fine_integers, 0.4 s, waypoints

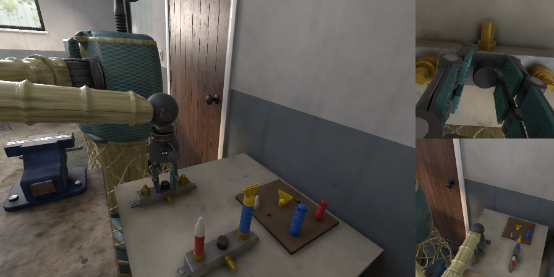R 570 -136 51, 0 0 -100, -44 -90 0, 35. Base. Camera 1009 -400 434, -64 64 -41, 69 72 5
57029,-13565,5149,30572,-7174,-6,3471,0,0,0

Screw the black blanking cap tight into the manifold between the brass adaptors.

56964,-13588,5127,30843,6023,19,3416,16,0,0
